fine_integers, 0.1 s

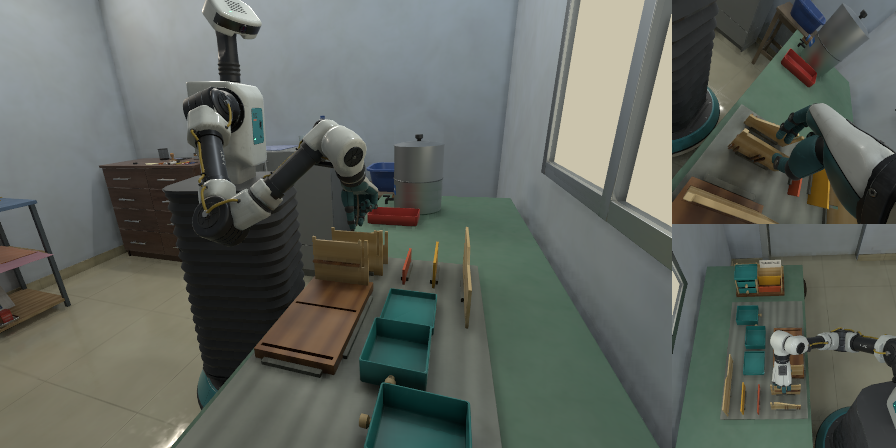R 415 -253 148, 0 -1 -100, 18 98 -1, 23, tips 15 29 123, 24 66 125, 6 67 125, -10 40 66, -21 39 59. Base. Camera 508 -1025 411, -17 93 -32, 99 16 -5
41508,-25313,14791,-2796,-31284,107,2253,1522,2870,12334,2358,6574,12471,601,6671,12470,-994,4038,6573,-2095,3948,5912,0,0,0

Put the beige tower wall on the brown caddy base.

41496,-25339,14821,-2799,-31286,110,2754,1517,2545,12406,2330,6832,12499,580,6731,12495,-976,4059,6629,-2058,3954,5903,-4,-6,-1
